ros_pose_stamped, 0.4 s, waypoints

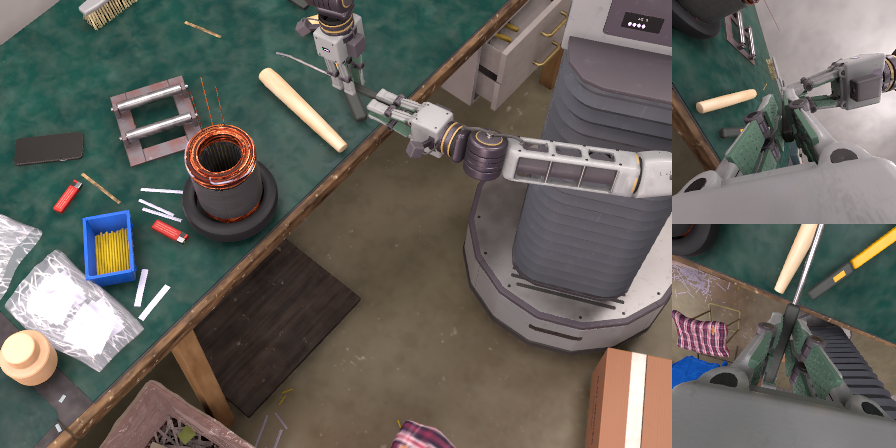R 243 -559 224, 6 13 -99, -94 34 -1, 15. L 288 -475 225, -33 -93 -13, -4 -13 99, 12. Camera 1294 -199 1641, -45 -18 -87, -29 96 -4
right_pose: {position: {x: 0.2428, y: -0.5586, z: 0.2235}, orientation: {x: -0.571, y: 0.818, z: 0.035, w: 0.059}}
right_gripper: {position: 0.0152}
left_pose: {position: {x: 0.2883, y: -0.4753, z: 0.2246}, orientation: {x: 0.742, y: -0.125, z: -0.115, w: 0.648}}
left_gripper: {position: 0.0118}

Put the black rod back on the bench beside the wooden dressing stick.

right_pose: {position: {x: 0.2424, y: -0.5584, z: 0.2234}, orientation: {x: -0.572, y: 0.818, z: 0.034, w: 0.060}}
right_gripper: {position: 0.0004}
left_pose: {position: {x: 0.2883, y: -0.4750, z: 0.2254}, orientation: {x: 0.744, y: -0.122, z: -0.112, w: 0.648}}
left_gripper: {position: 0.0520}
